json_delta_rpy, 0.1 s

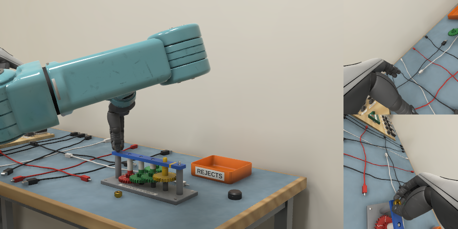R 532 -46 97, 1 0 -100, 71 71 1, 7, tips 15 35 124, 24 58 126, 6 57 125. L 460 292 206, 0 0 -100, -100 0 0, 96, tips 15 12 123, 21 -106 124, 4 -106 125. Base. Camera -270 -860 375, 77 61 -17, 62 -78 -1

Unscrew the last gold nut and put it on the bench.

{"right": {"position": {"x": 1.2, "y": 0.2, "z": 0.1}, "rotation": {"roll": -0.1, "pitch": -0.6, "yaw": 8.6}, "grip": 0.00}}
